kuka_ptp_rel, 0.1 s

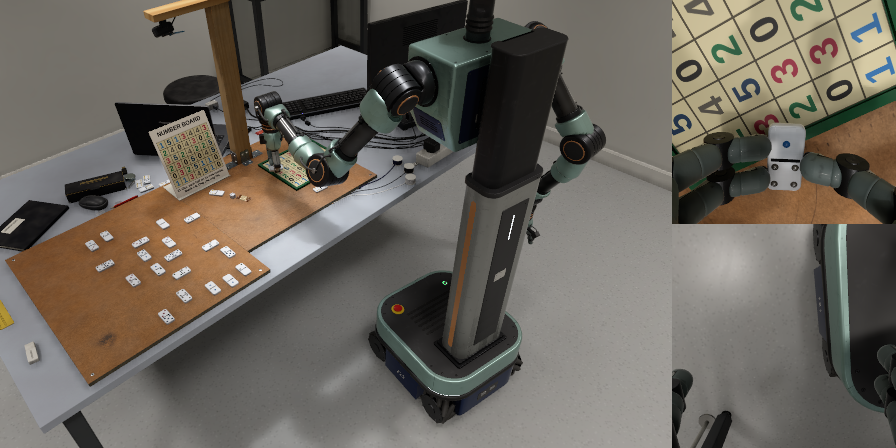R joints -46 10 78 14 -31 -89, 3 -309 447, 0 0 -100, 9 100 0, 126, tips 0 -75 146, 12 74 147, -12 74 147. L joints 23 22 86 21 -110 -21, 522 374 789, 0 0 -100, -94 33 0, 18, tips 0 19 130, 12 -16 131, -12 -16 131. Torso joints 656. Base. Camera -864 1012 1793, 65 -41 -64, -55 -83 -3

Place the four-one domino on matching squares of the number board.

L: PTP_REL {A1 -0.09, A2 -3.63, A3 1.25, A4 -3.45, A5 -1.12, A6 -7.05}
L: GRIP(2.8)
